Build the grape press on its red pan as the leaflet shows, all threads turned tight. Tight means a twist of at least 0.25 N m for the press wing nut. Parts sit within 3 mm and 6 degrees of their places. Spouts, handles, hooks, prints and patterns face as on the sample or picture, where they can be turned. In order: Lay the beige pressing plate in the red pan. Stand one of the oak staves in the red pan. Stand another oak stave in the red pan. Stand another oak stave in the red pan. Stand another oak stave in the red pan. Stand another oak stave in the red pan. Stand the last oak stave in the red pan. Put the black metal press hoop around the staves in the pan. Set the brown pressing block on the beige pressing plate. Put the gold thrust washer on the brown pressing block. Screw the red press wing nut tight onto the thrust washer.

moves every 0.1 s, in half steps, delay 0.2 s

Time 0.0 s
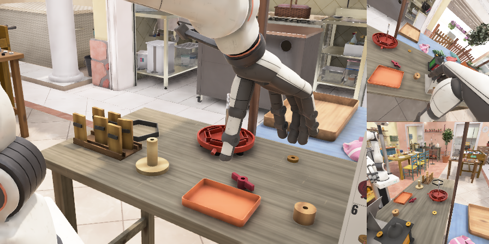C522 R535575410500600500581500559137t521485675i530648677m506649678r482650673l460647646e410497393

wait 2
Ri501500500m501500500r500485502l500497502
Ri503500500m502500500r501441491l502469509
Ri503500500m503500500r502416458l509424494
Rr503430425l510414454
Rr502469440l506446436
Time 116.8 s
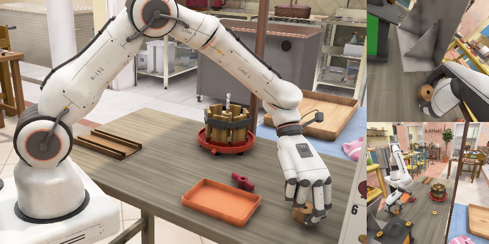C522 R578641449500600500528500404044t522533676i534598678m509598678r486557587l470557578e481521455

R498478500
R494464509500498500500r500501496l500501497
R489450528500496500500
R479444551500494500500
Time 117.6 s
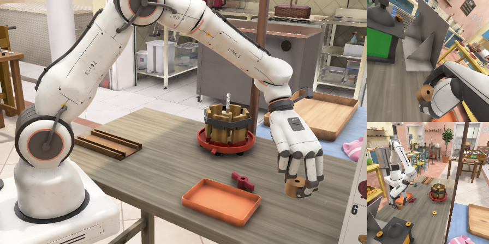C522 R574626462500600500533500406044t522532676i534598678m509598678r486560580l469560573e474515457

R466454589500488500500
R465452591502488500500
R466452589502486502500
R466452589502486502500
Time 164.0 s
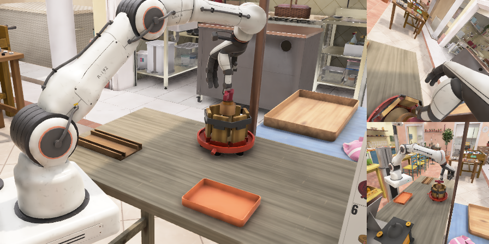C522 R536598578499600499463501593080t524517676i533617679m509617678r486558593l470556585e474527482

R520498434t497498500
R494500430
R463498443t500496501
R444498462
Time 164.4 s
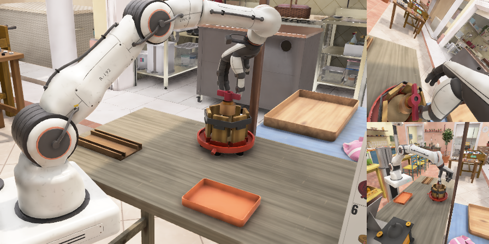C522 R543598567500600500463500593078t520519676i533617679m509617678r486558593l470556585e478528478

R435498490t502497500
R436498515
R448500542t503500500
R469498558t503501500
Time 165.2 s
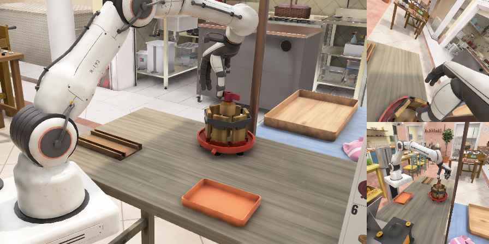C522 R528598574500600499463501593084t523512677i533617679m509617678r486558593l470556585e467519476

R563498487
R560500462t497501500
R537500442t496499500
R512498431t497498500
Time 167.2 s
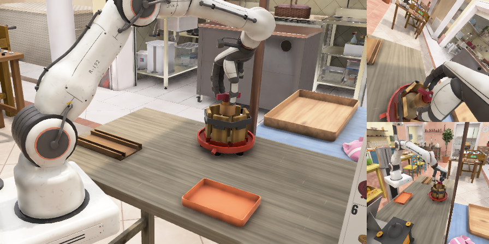C522 R538599557500600500463500593062t521515676i533598678m509597678r486558593l470556585e470517470

Rt500510500r500500501l500500501
Rt500507500i500495500m500496500l500501500
Rt500507500i500495500m500495500
Rt500505500m500495500
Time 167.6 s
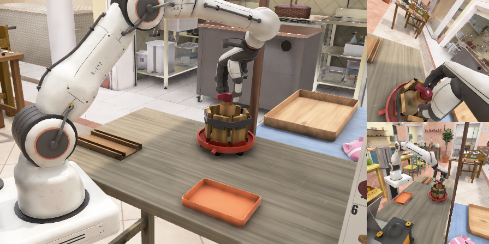C522 R540599557500600500463500593049t522525677i533595678m509595678r486557594l470555585e472519471

Rt500506500i500495500m500495500
Rt500506500i500495500m500495500
Rt500506500i500495500m500500499
Rt500506500i500500499m500501500
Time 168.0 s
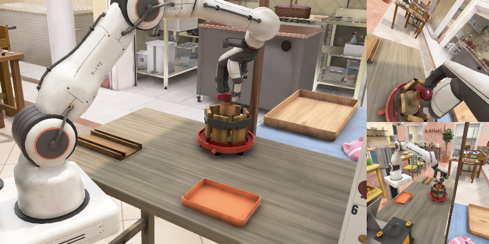C522 R540599557500600500463500593037t522532677i534590678m509590678r486557594l470556585e472519471

Rt500506500i500501500
Rt500506500
Rt499505500
Rt499505500
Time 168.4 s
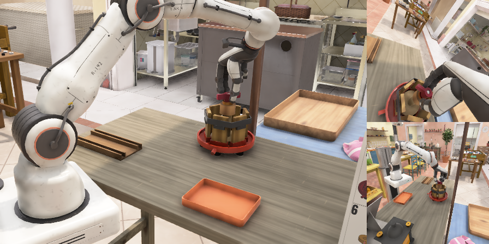C522 R540599557500600500463500593030t522539677i534589678m509591678r486557594l470556585e472519471

Rt500505500
Rt500505500
Rt500501500
Rt501510497i499493498m500493497r500500498l501500498
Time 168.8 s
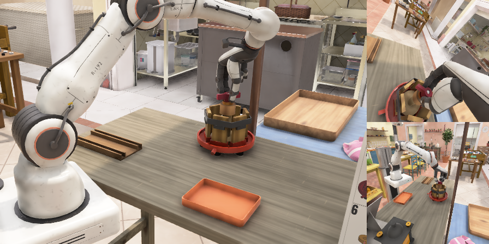C522 R540599557500600500463500593024t521545677i534590678m509591678r486557594l470556585e472519471

Rt502521493i498488496m499488495r500500496l501500496
Rt503529490i498484495m499485494r500500496
Rr500500496l501501496
Rr500500496l501501496
R500498498t502528490r500500496
Rr499501496l500501497
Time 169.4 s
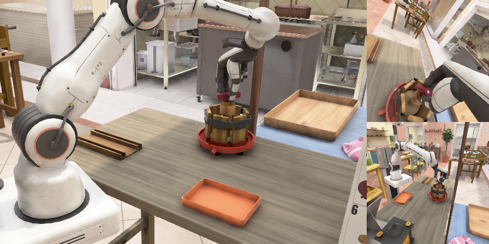C522 R540599557500600500463500593019t522547676i534587678m508589677r486557589l470556581e472519471

R500498498500502500500r499501496l500501497
R500498498500510500500
R498498498500522500500r500501496l500501497
R498498500500544498500
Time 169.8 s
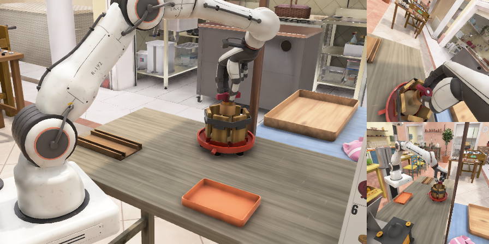C522 R540599557500600500464500593019t522548676i534587678m508589678r486558584l470558576e472519471

R500498500500562498500
R500496498500570498500t504528490r499502499l500501499
R500496498500570498500
R500496498501562496500
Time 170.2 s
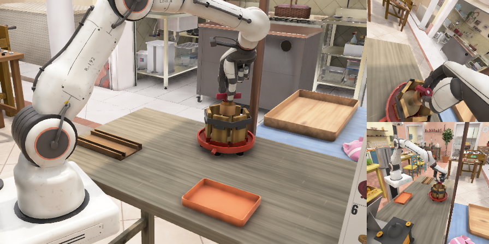C522 R539599557499600499493501600019t520547676i534586678m509589678r486558581l469559573e465513467

R500496498501556496500m499485494r500502499
R500496498500552498500
R500496498500550498500t509528490i497489496
R500496500498546498500
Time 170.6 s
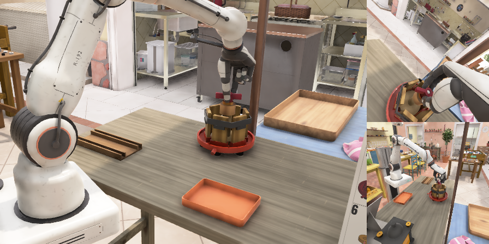C522 R539599557499600500540501592018t517548676i534585677m509590678r485560580l469560573e454506463

R500496500498546498500
R500496500500546498500t513527490m500483493
R500496500500546498500
R500496500498548500500t517528490i497492497
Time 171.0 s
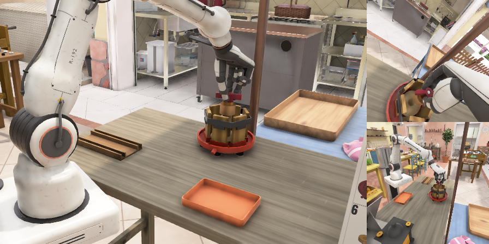C522 R539599558499600500569501573017t514549675i534583677m508590678r486561580l469560573e449504462

R500496500498552500500
R502494500498546500500t520528490m498481492
R502494498500534500500
R503494496500522500500t523529490i498495498m497479492
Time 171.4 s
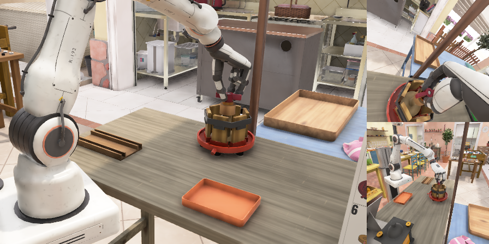C522 R539599558500600500589500545017t511549675i533581676m510592678r486561580l469560573e446504464

Rt524529490m497480492
Rt525529489m497481492
hold
Rt521526492m498484494
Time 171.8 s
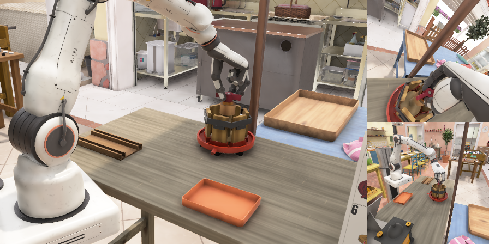C522 R539599559500600500595500532017t510548675i533580676m510593679r486561580l469560573e446505466

Rt510511498i499498499m499493498
Rt499500500i500501500m500500501
Rt500499500m500501500
Rt501499500i500502500m500502500
Rt501499500i500502500m500502499
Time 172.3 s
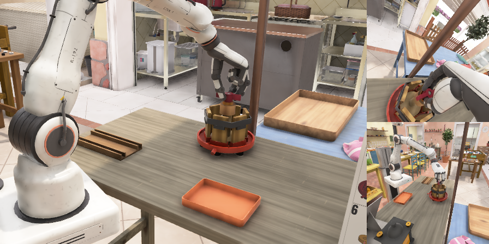C522 R539599559500600500595500532020t509546675i533581676m510594680r486561580l469560573e446505467

Rt502496500i500506500m500504499r500500501l500500501
Rt507488500i500514501m499509499r500500504l500500504
Rt510487500i500519501m498511498r500499506l501497507
Rt508492501i500513501m499506499r500497510l502495506
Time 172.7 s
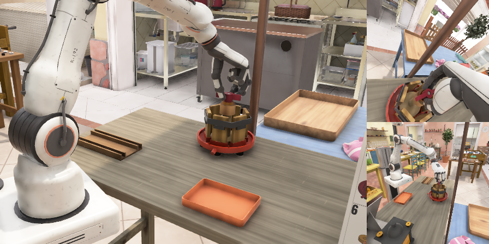C522 R539598558500600500595500530028t511543676i533586676m510598679r486561580l468560573e446505467

Ri500504501m499499500l501497505
Rt502500501m500495501r500499503l501498504
Rt501501500m500495500r500500503
Rl501500503
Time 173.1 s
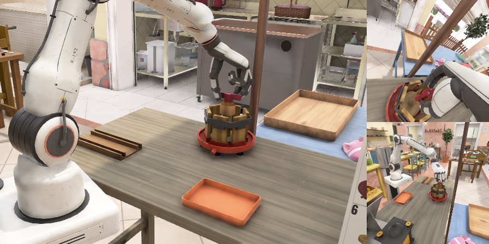C522 R539599558500600500595500530050t520532676i533601678m509605678r486558590l470555581e447505467

hold
Rt501500500m500499500r500499502
R498490498
R498480498
R498462498
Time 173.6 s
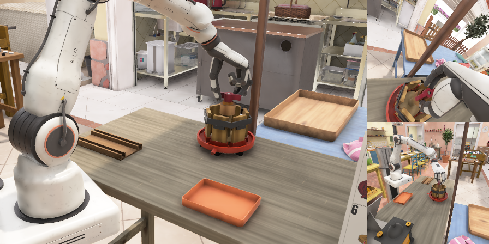C522 R539599558500600500595500530047t521533676i533600678m509601678r486558593l470555584e447505467

R499450496m500499500
R495442491
R488444486
R476446473
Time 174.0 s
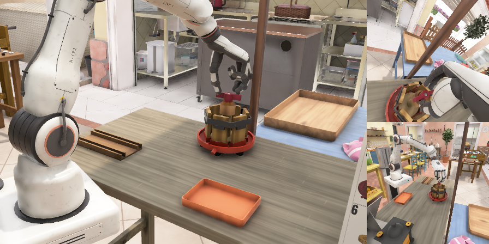C522 R539592558500600500595500530046t521533676i533600678m509601678r486557594l470555584e445504465

R463452459
R457462454
R459470454
R469482466
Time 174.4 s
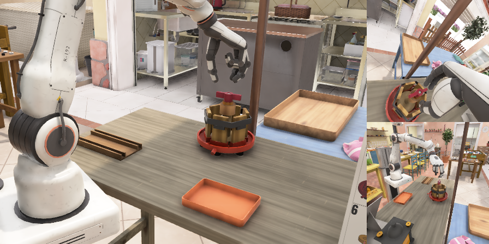C522 R534581553500600500595500530046t521533676i533600678m509600678r486557594l470555584e440501459

R480488476
R490494488
hold
hold
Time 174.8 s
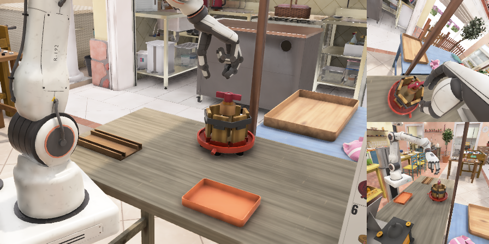C522 R527576546500600501595500530046t521533676i533600678m509600678r486557594l470555584e433498451

hold
hold
hold
hold
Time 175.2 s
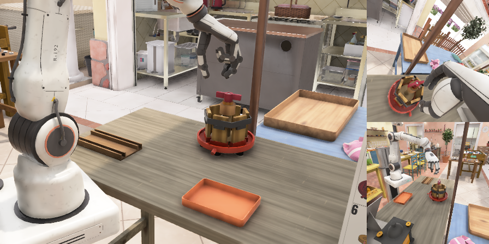C522 R527576546500600500595500530046t521533676i533600678m509600678r486557594l470555584e433498451

hold
hold
hold
hold
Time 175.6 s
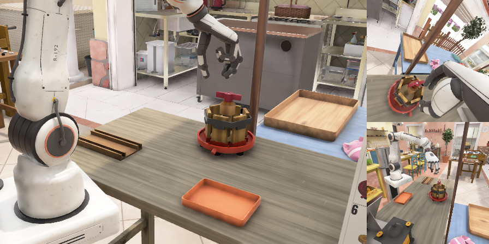C522 R527576546500600500595500530046t521533676i533600678m509600678r486557594l470555584e433498451

hold
hold
hold
hold
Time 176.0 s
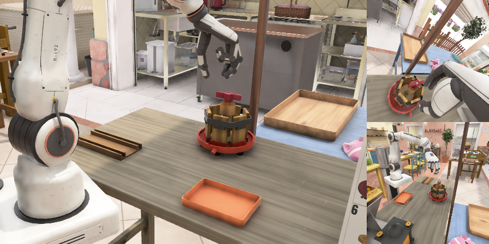C522 R527576546500600500595500530046t521533676i533600678m509600678r486557594l470555584e433498451

done
